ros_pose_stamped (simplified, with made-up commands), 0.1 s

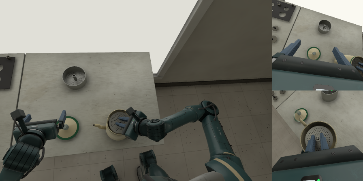R 387 11 169, 46 45 -77, 69 -72 -1, 17. L 479 269 271, 66 -13 -74, -20 -98 0, 110. Base. Camera 269 89 899, 30 -25 -92, -35 -93 14
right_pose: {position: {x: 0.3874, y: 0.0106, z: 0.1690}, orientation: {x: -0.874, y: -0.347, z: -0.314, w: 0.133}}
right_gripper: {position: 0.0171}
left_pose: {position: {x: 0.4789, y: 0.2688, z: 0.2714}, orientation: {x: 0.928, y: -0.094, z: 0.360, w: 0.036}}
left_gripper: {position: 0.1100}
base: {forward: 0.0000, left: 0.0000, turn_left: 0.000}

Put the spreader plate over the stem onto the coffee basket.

right_pose: {position: {x: 0.3874, y: 0.0106, z: 0.1660}, orientation: {x: -0.874, y: -0.347, z: -0.314, w: 0.133}}
right_gripper: {position: 0.0002}
base: {forward: -0.0003, left: 0.0000, turn_left: 0.000}
